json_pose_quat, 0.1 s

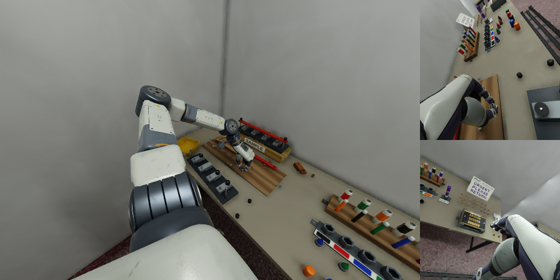R 338 -498 434, 0 0 -100, 100 0 0, 96, tips 15 -12 123, 21 106 124, 4 106 125, -13 107 122, -28 104 102. L 422 455 89, 0 0 -100, -60 80 1, 0, tips 15 -37 124, 17 -58 125, 7 -45 63, -10 -42 56, -22 -41 51. Base. Head 67 36. Camera 84 80 610, 32 74 -59, 92 -40 0
{"right": {"position": [0.338, -0.498, 0.434], "rotation": [0.000, 0.707, 0.707, 0.000], "gripper": 0.096, "thumb": [0.015, -0.012, 0.123], "index": [0.021, 0.106, 0.124], "middle": [0.004, 0.106, 0.125], "ring": [-0.013, 0.107, 0.122], "little": [-0.028, 0.104, 0.102]}, "left": {"position": [0.422, 0.455, 0.089], "rotation": [0.002, 0.314, -0.949, -0.002], "gripper": 0.000, "thumb": [0.015, -0.037, 0.124], "index": [0.017, -0.058, 0.125], "middle": [0.007, -0.045, 0.063], "ring": [-0.010, -0.042, 0.056], "little": [-0.022, -0.041, 0.051]}, "base": [0.000, 0.000, 0.000], "head": [1.164, 0.630]}

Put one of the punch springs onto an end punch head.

{"right": {"position": [0.338, -0.498, 0.433]}, "left": {"position": [0.373, 0.447, 0.088], "rotation": [-0.002, 0.375, -0.927, 0.001], "thumb": [0.017, -0.048, 0.121], "index": [0.017, -0.047, 0.121], "little": [-0.021, -0.041, 0.052]}, "head": [1.163, 0.630]}
